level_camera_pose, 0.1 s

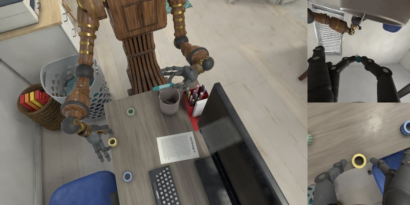R -289 877 250, 47 88 -3, -2 -2 -100, 58, tips 0 -39 145, 23 103 129, 0 37 147, -23 103 129. L 45 709 475, -80 -11 -59, 58 14 -80, 8, tips 0 13 144, 23 -87 141, 0 -13 146, -23 -78 145. Camera 928, -6 88 47, 100 7 0
R428719313547588497498498400058t500500500i500500500m500500500r500500500 L511677369420489441558514420008t500500500i500500500m500500500r500500500

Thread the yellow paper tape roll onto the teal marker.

R427721313i500499500r500499500 L511677369420489441558514419000t500479491m500537476r500499500
